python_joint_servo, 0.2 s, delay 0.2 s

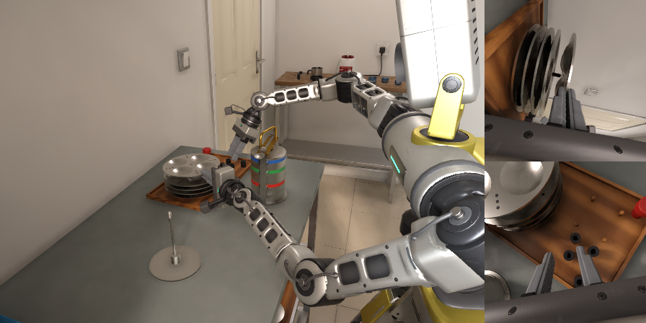R joints 111 75 -123 78 -65 53 -35, 518 -470 67, 44 24 -86, 48 -88 0, 34. L joints 42 -18 -54 59 -25 -13 -42, 562 -264 94, 70 -71 -2, 1 -1 100, 2. Torso joints 383. Base. Camera 302 654 581, 15 -89 -43, -99 -15 -2
right.servo_j([1.932, 1.306, -2.143, 1.363, -1.129, 0.916, -0.610])
right.gripper.move(0.034)
left.servo_j([0.730, -0.309, -0.934, 1.037, -0.428, -0.233, -0.737])
left.gripper.move(0.002)
torso.move(0.383)
base.move(0.000, 0.000, 0.000)

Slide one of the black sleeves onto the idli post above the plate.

right.servo_j([1.933, 1.307, -2.143, 1.364, -1.130, 0.917, -0.609])
left.servo_j([0.725, -0.117, -0.993, 1.355, -0.316, -0.394, -0.744])
left.gripper.move(0.000)
